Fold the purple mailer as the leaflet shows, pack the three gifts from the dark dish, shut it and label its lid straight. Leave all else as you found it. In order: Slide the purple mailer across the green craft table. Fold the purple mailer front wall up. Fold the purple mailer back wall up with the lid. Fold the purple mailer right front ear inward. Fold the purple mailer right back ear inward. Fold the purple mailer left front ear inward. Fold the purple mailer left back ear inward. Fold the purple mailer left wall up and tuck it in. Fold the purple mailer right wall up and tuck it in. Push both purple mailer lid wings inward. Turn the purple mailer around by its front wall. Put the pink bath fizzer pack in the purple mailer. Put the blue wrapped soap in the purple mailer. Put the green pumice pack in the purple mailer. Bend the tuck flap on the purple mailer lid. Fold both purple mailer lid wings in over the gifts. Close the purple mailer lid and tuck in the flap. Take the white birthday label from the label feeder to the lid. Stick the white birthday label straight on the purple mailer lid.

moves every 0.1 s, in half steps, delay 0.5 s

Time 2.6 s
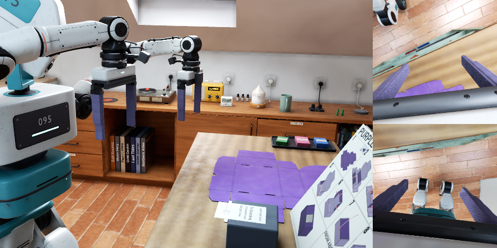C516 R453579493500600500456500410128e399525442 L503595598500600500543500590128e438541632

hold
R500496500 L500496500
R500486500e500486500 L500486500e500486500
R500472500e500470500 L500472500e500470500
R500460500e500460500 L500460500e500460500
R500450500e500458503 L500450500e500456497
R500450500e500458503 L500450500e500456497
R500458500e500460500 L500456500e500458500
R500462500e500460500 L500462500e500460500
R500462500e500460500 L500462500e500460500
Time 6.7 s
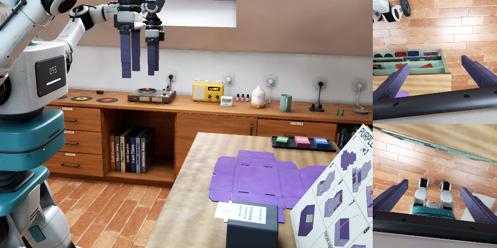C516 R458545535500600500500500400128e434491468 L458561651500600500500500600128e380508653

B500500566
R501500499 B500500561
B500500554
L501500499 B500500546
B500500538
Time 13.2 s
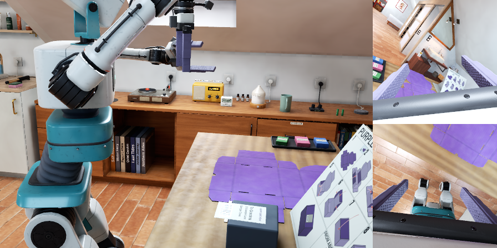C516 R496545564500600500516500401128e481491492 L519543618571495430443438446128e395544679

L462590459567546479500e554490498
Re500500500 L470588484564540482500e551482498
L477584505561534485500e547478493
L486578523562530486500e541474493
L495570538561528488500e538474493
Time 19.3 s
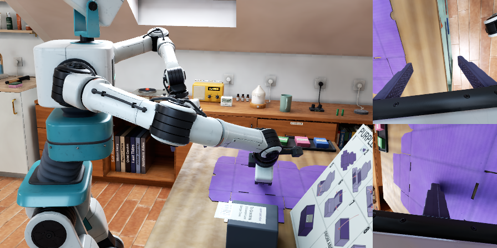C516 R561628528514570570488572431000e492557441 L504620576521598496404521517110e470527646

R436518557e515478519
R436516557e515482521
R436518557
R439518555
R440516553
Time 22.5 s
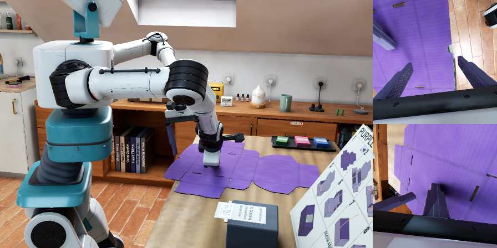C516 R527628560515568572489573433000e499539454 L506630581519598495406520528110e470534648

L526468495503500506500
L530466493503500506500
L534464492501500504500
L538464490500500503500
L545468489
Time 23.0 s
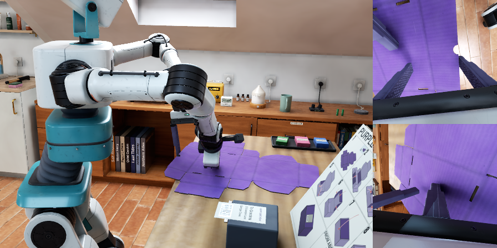C516 R527628560515567572489574433000e499540453 L509626579513599496405514529111e472532646

L550472488e510486476
L558480485
L562490484
L562504484
L558514485
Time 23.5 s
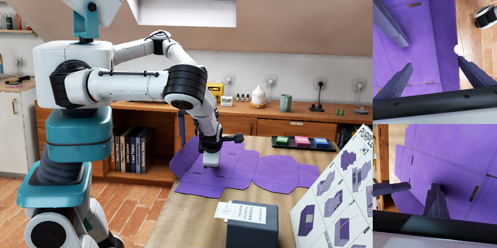C516 R527628560515567572489574434000e499540453 L516617577506600498405506529111e474530640

L547522488
L535522490
L521516496
L506506500
L479488510
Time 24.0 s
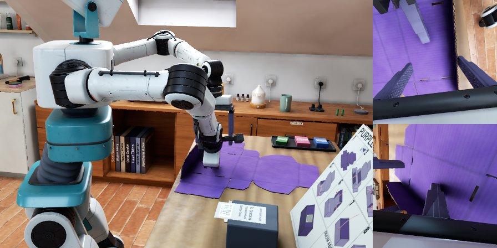C516 R527628560515567572489574434000e499540453 L529615573506600498405506529111e480531631

L453480515500500500460
L438494511501500504500
L434512501501500507500
L434520495503500509500
L436518498503500511500e496492504
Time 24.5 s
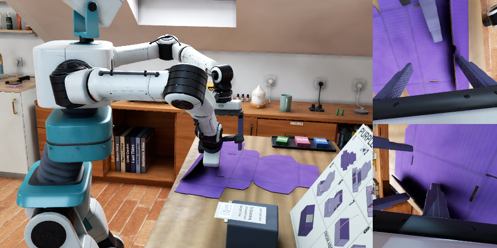C516 R527628560515567572489574434000e499540453 L532616572507600498405507529110e480532629

L448510504501500507460e493490510
L466504508500500503460
L484504507500500503465
L500506503
hold
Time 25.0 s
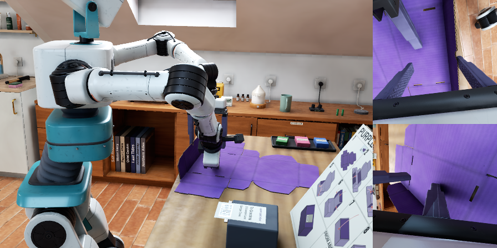C516 R527628560515567572489574434000e499540453 L516617573502600500404502529085e477529635

L504504501500500500500
hold
L503502500500500500480
hold
hold
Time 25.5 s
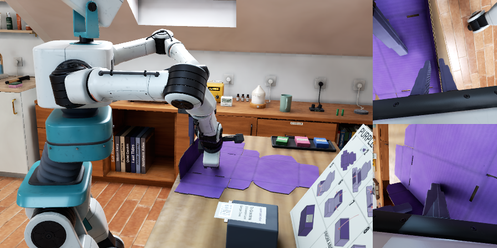C516 R527628560515567572489574434000e499540453 L510618574500600500404500529021e476529637

hold
hold
hold
hold
R483538491
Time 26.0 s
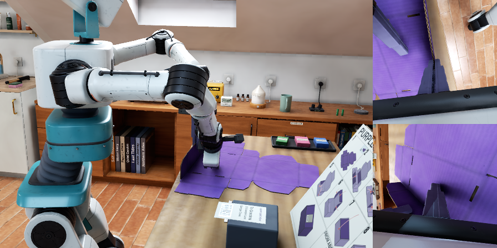C516 R527628560515567572489574434000e499540453 L510619574500600500404500529003e476529637

R488508470e485522465
R492470443
R502444419
R511426422 L496502499500496500500
R512432418 L466502486500484500500
R513438417500500503500 L437502470500472500500
R516450425501508513500 L423500461499466501500
R517462441503516525500 L418500460500466503500e504478479
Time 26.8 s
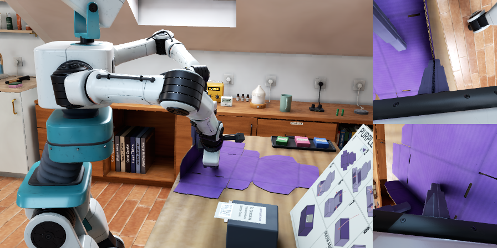C516 R527622550513570570487571431000e492541440 L510619573500600500404500530003e476529637

R519476462504522538500 L421500457500464503500
R517486475505526548500 L428500458499460501500
R517492480507530550500e510492510 L455502460499454501500
R517492483507530550500e510492510 L486502460499446501500
R519490482505530548500 L506500460499442501500
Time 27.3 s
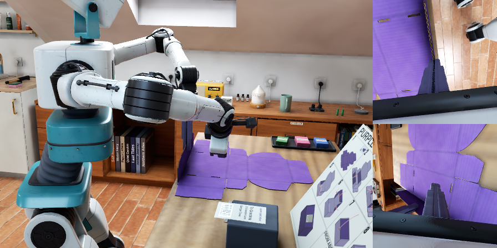C516 R531607530510571570476570433000e479541425 L495618566501600500400501505003e476525634

R519490482504530550500 L516500462499442501500
R519492482505530551500 L519502462499444501500
R519492482507530550500 L520502463499444501500
R519490482505530548500 L524500465500442500500e506492463
R519488485505530545500 L529500469500442500500
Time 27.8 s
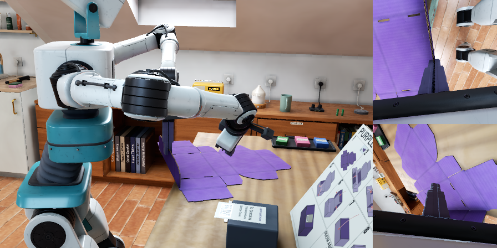C516 R535603524497568573431552449000e481540427 L485618555500600500408500460003e479522624

R516492487505526540500 L541500482500444500500
R513496487504520533500 L554502492500444500500
R507496493503510517500 L564502499500442500500
L569502502499442499500
R500500500500500500500 L571500503499444499500
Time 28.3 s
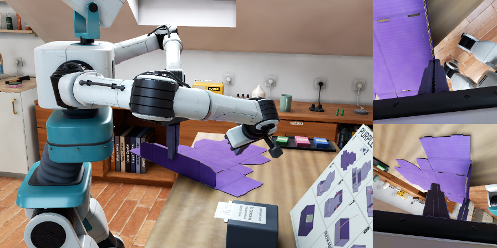C516 R540600519488561579404514475000e485541430 L492618545500600500443500418003e481521613

L571500503500444500500
L571500503500444500500
L569500505499444499500
L566500510500444497500
L563502519500444500500
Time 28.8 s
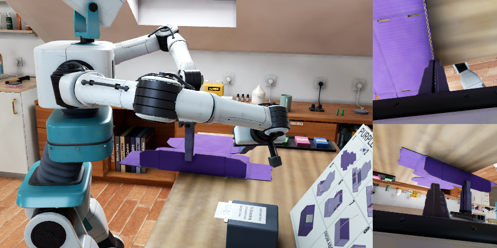C516 R542599517487557581401500484000e485542431 L509618544500600500494500400003e483524610

L562500523500444500500
L561500527499442499500
L561500530500442497500
L561500530501444499500
L561500530500444500500
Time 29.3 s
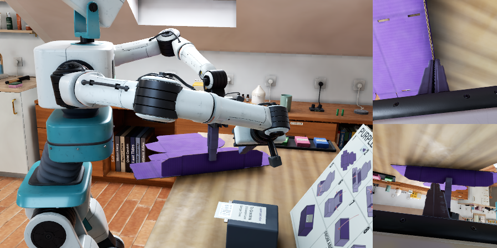C516 R542599517487557581401500484000e485542431 L527618547499600500546500411003e484528604

L556502529499444499500
L544502527500444497500
L530502521500444497500
L518502519501444499500
L510502516501446499500
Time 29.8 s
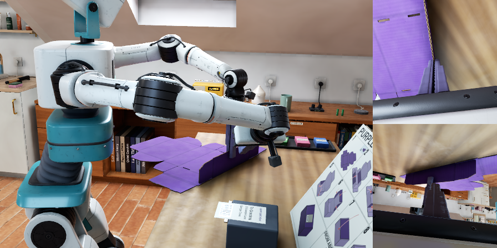C516 R542599517487557581401500484000e485542431 L542618554499600500583501444003e485535599

L506502514501454499500
L506502511501464499500
L504502507500480500500
hold
hold
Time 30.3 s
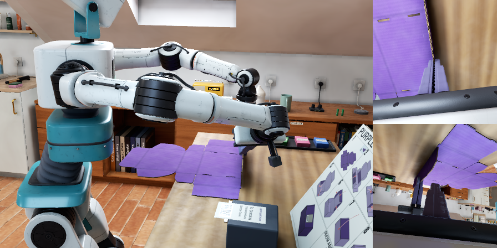C516 R542599517487557581401500484000e485542431 L551619561500600500600500499003e486538596

hold
R493516541503502500500 L508500500501500496520
R485532582506502500500 L517500500503502492540
R482544596507500501500e529522533 L525498503503502486540
R485550588507500501500e531522537 L525488506503500483527
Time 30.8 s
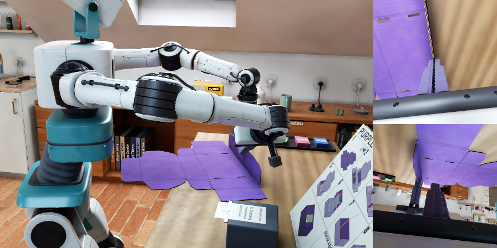C516 R542599517487557581401500484000e485542431 L552619563500600500599500516003e486539597

R488564571507502501500 L517454511503500486500
R491578548508502500500 L503424520501504493468
R497574525 L491426540501522499500
R499564510 L480452556503544503500
R500548503 L475472561503566506500
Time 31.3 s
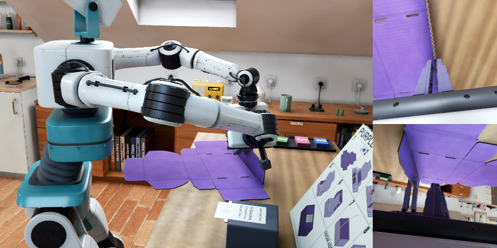C516 R539608536486553583401500484000e491546438 L556617563509600501598491516032e486536598

R500534500 L474482556504582507500
R500526500500500500500 L473486552506588509500
R500526500 L476486552504590507500
R499528496 L477488554504590507500
L474490554506590509500
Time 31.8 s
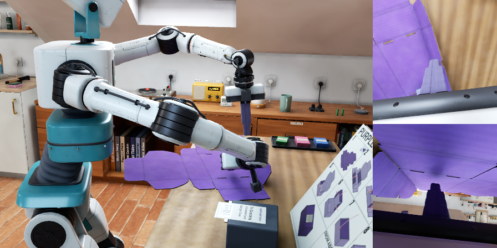C516 R537626543487550586401500485000e494558443 L553602576510599499597490477000e482524613

L471488554506590509500
L468486553504590504500
L454490553500588494500e455484580
L437492553494586486500e433486608
L425492552492586483500e416498617
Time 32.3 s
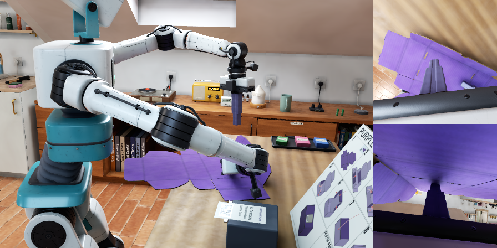C516 R538627543487548587401501485000e494561444 L545598590503600499547498412000e479524627

L422492549492586483500e407512611
L419492546490584484500e402524600
L419494546489584483500e396534588
L418494547490584482500
L416494543489578483500
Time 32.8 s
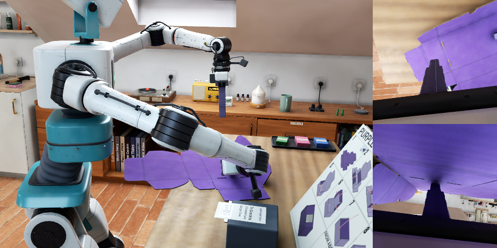C516 R538627543487547587401501485000e494561444 L529595605510599492467496406000e464522651

L413498532482548484500
L412502519470516484500
L411504512463500486500
L412508508462498487500
L421526497461498486500
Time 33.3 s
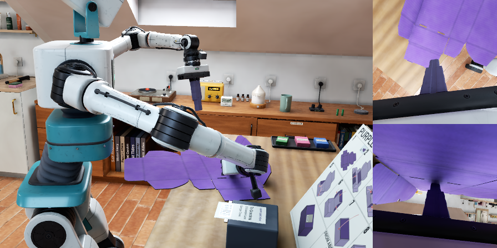C516 R538627543487547587401501485000e494561444 L508593616516595474414501450000e435531674

L431544484459498484500e364560471
L449562471461500483500e393544468
L466572463463500483500e431528473
L473578459465502484500e462512484
L475574460468502484500e490500496
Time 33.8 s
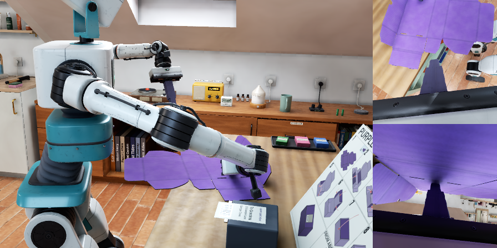C516 R538627543487547587401501485000e494561444 L482597618530576442411500454000e394549679

L479564467473500487500e514492506
L486554474477500489500e527492513
L489548477480502489500e555486522
L490556479486502491500e587474529
L492568477492500494500e616476529
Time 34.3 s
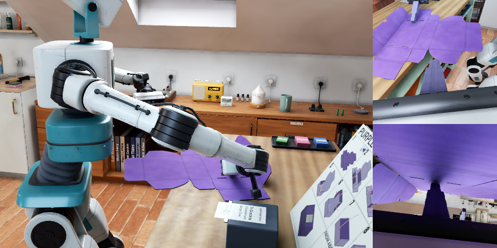C516 R538627543487547587401501485000e494561444 L473614609539549422411500455000e377555673

L496572479494500497500e619494518
L503566483e592518505
L506546489
L503522494
R494528494 L501506499
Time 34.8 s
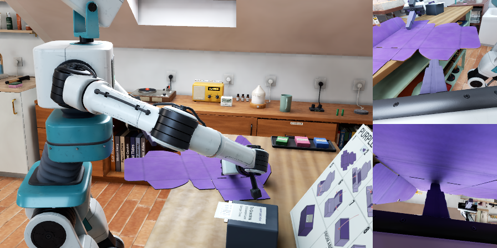C516 R538627543487547587401501485000e494561444 L469632602542532415411499455000e396551679

hold
hold
L514500503
L525500500e510506499
L524500468e509518497
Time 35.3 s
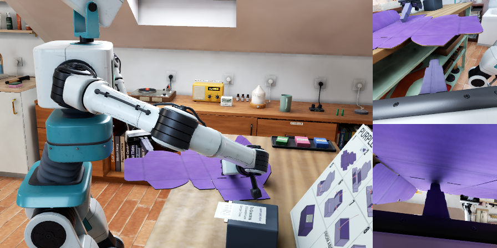C516 R538627543487547587401501485000e494561444 L469640599542531415411500455000e410554680

L515498432e513526496
L513492414e517530494
L515484410e514530494
L513456425504504501500e497512497
L513426448506506503500
L523420475508508503500
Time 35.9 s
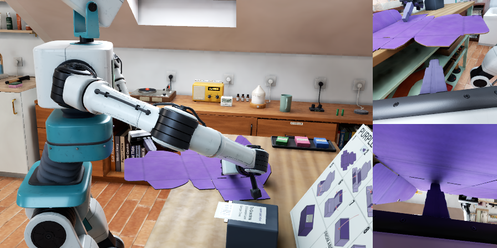C516 R538627544487547587401501485000e494561444 L473639592542531415411499455000e413558679

L531428492510510504500
L537440503511510506500e513462502
L542456506510508504500e518472502
L545468509510508504500e525478500
L545472509508508506500e530480499
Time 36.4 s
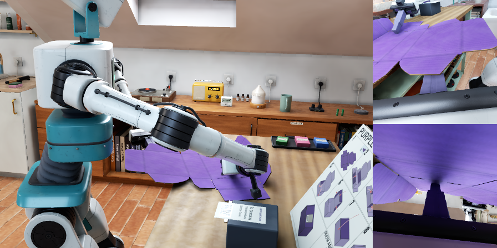C516 R538627544487547587401501485000e494561444 L477628576539534415409500458000e413557679

L555472510511508506500e538478496
L576472515517508506500
L595480516525504509500
L599492512531498512500
L593506506532492513500e599438456
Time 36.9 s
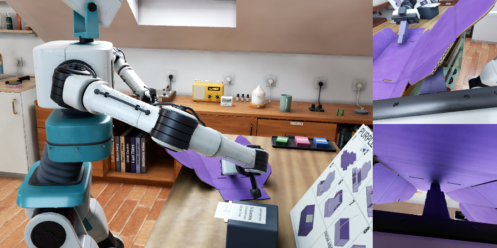C516 R538627543487547587401501485000e494561444 L486614577531543415406500466000e418549679

L585518501535488513500e594442447
L572530496535488513500e588452441
L558538493531490512500e578464440
L542540495524492510500e561478448
L526538495e538498468
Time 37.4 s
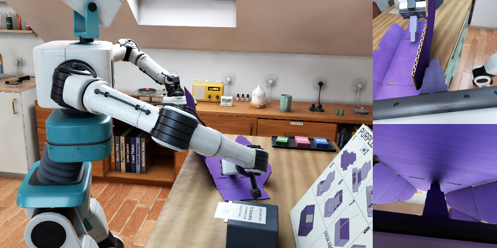C516 R538627543487548587401501485000e494561444 L510608580525564427405500468000e440536673

L514532494503498503500e520510486
L507518499e509512497
L493504501497500500500
L470488507487504496500
L453480512479508493500
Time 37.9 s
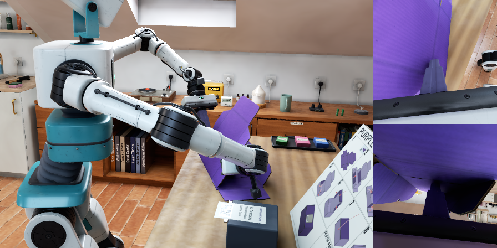C516 R538627544487547587401501485000e494561444 L523615579523582447408500461000e458528660

L450490515476508493500
L457504514476506493500
L459508512476506493500
L462508512477506494500
L465512512479506496500
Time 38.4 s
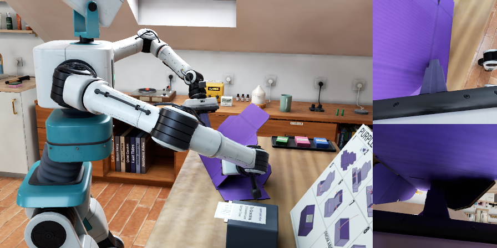C516 R538627543487547587401501485000e494561444 L519614580524576440407501463000e451533666

L467516512480506494500
L469518511479506493500
L467518524480504494500
L467518558486500497500
L471510585492496497500
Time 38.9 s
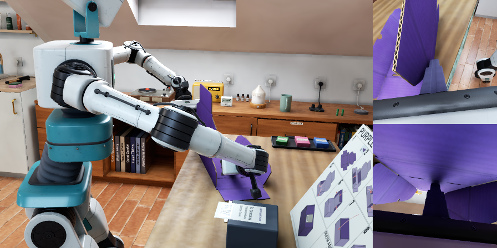C516 R538627543487547587401501485000e494561444 L508615583525562426405500468000e435547676

L479496596
L495484589504502501540
L522478571518506504540
L552478547531510509540
L575478525545512512540e588474489
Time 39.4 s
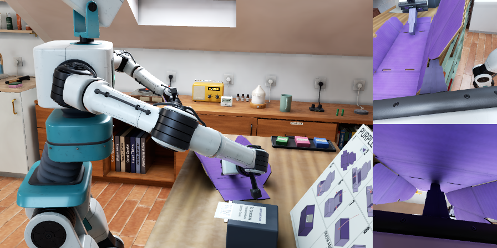C516 R538627543487547587401501485000e494561444 L499619593526548416405500470000e419554679

Re503502503 L590478512552514513540e616458475
L596476509555514513530
L596480509555512513500
L597492511555508510500
L597504511555504508500
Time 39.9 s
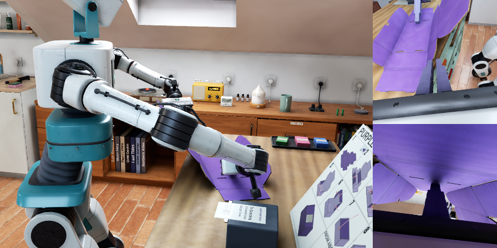C516 R538627544487547587401501485000e494561444 L506614612519565426403501475040e423549679

L599514512555502508500
L593526506552500507500
L581542494545500506500
L560552475531500503500
L534552444517500500500
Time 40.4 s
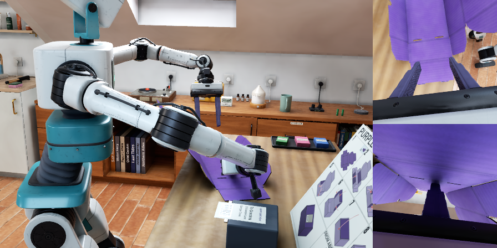C516 R538627543487547587401501485000e494561444 L529610615505592462401499485070e458537662

L519542434e524512445
L509524458
hold
hold
L501504501
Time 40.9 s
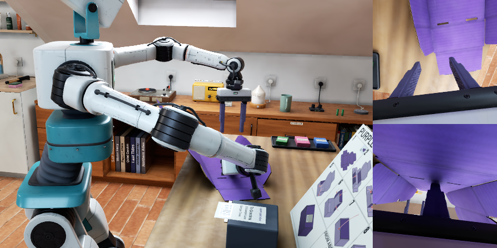C516 R538627543487547587401501485000e494561444 L549619610499600500401499485070e480538633

hold
hold
L503504500
L503506500
hold
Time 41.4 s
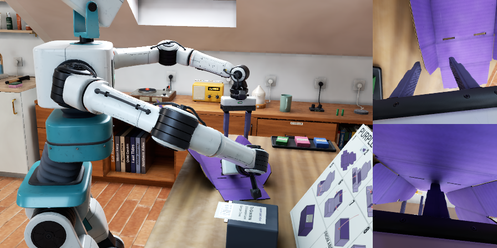C516 R538627543487547587401501485000e494561444 L550622605500600501401500485070e481539629

hold
hold
L480496497
L458490494
L455486491
L461488486499502501500
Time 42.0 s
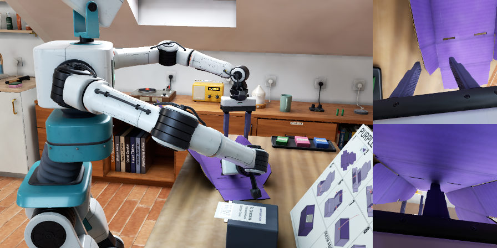C516 R538627543487547587401501485000e494561444 L550622605500600500401500485070e481539629

L463490474
L462494462
L466498452
L472502443
L484508440
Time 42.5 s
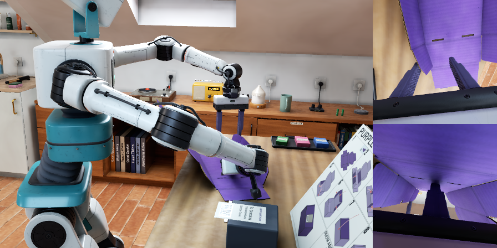C516 R538627544487547587401501485000e494561444 L540619603501600500401501485070e477534637

L493514442
L506524441
L524526451
L531526466
L531522478
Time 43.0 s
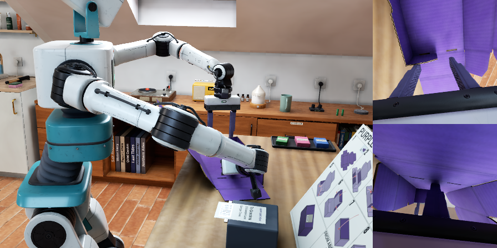C516 R538627544487548587401501485000e494561444 L533619590501600501401501485070e477531636

L524516487
L514508494
hold
L503496503
L499462507
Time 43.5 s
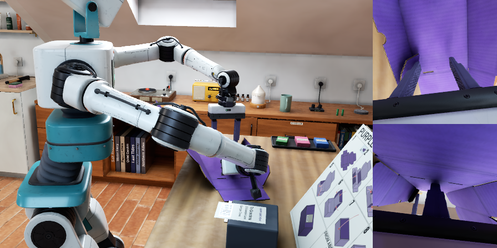C516 R538627543487547587401501485000e494561444 L538624580500600500401500485070e482536625

L494424511
L491406511e483442517
L490412515499494501460
L484448532491470506460
L478486549484444507460
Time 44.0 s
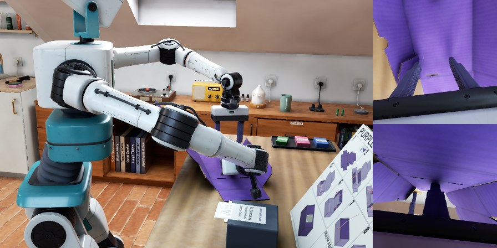C516 R538627543487547587401501485000e494561444 L539619580500600500401500486070e482535625

L475502558480432508460
L475502558479430510462
L476502555479430510500
L476504555480432508500e443502573
L466508551479432510500e434504573
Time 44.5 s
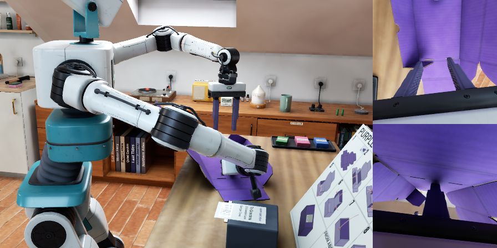C516 R538627543487547587401501485000e494561444 L535604587499600494407497464038e476525635

L453514543476436513500e426510573
L432524531474444517500
L416530518472450520500
L408532512470454518500
L409536511470456518500
